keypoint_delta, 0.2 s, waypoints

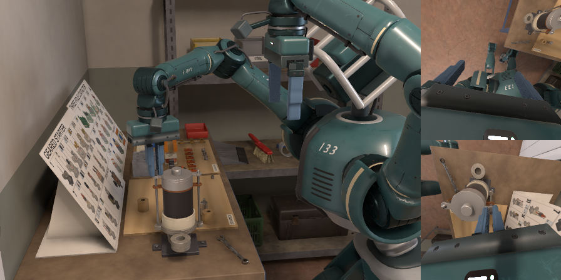R -132 416 1037, 1 100 0, -90 0 -43, 9. L 127 208 825, 0 100 0, -14 0 99, 110. Base. Camera 625, 0 32 95, 100 1 0

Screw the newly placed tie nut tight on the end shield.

R499502500501499488504500516 L499500501501500498501499498 B499500500
